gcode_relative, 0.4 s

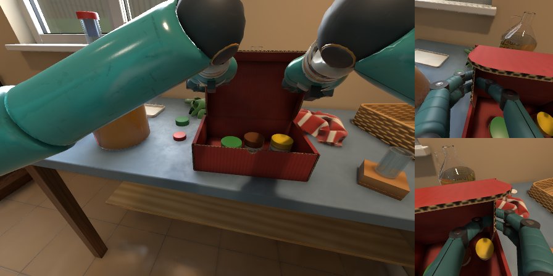R 610 -107 183, 88 -9 -47, -10 -99 0, 0, tips 0 8 140, 12 24 147, -12 22 146. L 602 92 187, 88 14 -46, 17 -99 2, 0, tips 0 -8 141, 12 -21 147, -12 -23 145. Base. Head 12 32. Camera 195 19 286, 83 17 -53, 21 -98 0

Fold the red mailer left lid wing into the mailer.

T1 G91 G1 X-16.9 Y0.3 Z-11.3 A0.5 B-5.8 C-0.1 S0.0
T2 G91 G1 X-18.2 Y-2.6 Z-11.5 A0.5 B-5.8 C-0.2 S0.0
